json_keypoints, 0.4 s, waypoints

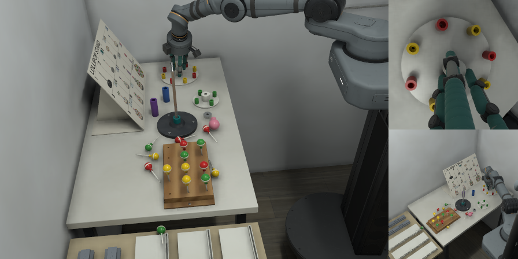R 682 -395 34, 10 -32 -94, 13 -94 33, 36. Base. Camera 512 1086 906, 6 -77 -63, -100 -4 -4
{"arm": {"points": [670.6, -357.1, 147.1, 678.7, -369.2, 24.8, 686.0, -421.3, 43.1]}, "base": [0.0, 0.0, 0.000]}

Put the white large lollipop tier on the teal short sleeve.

{"arm": {"points": [668.5, -262.6, 267.8, 679.3, -276.0, 146.6, 694.8, -318.6, 162.2]}}
